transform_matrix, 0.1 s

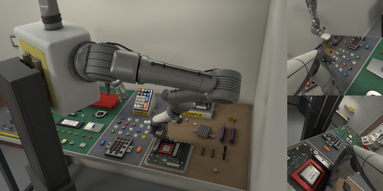R 384 -152 37, 0 1 -100, -58 81 1, 0, tips 19 47 120, 20 56 120, 7 49 68, -11 46 60. L 381 194 132, 0 -1 -100, -14 99 -1, 104, tips 9 10 133, 25 -112 135, 7 -113 135, -11 -113 131. Base. Camera -308 -903 880, 55 67 -51, 75 -66 -7
right matrix: -0.815 -0.579 -0.005 0.384 -0.579 0.815 0.012 -0.152 -0.003 0.012 -1.000 0.037; gripper: 0.000; thumb: 0.019 0.047 0.120; index: 0.020 0.056 0.120; middle: 0.007 0.049 0.068; ring: -0.011 0.046 0.060
left matrix: -0.990 -0.140 0.001 0.381 -0.140 0.990 -0.007 0.194 0.000 -0.007 -1.000 0.132; gripper: 0.104; thumb: 0.009 0.010 0.133; index: 0.025 -0.112 0.135; middle: 0.007 -0.113 0.135; ring: -0.011 -0.113 0.131
base: 0.000 0.000 0.000

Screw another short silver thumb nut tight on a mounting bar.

right matrix: -0.977 -0.215 -0.001 0.374 -0.215 0.976 0.021 -0.161 -0.003 0.020 -1.000 0.036; thumb: 0.023 0.074 0.104; index: 0.026 0.030 0.102; middle: 0.007 0.048 0.067; ring: -0.012 0.046 0.060
left matrix: -0.990 -0.140 0.003 0.378 -0.140 0.990 -0.005 0.193 -0.002 -0.005 -1.000 0.133
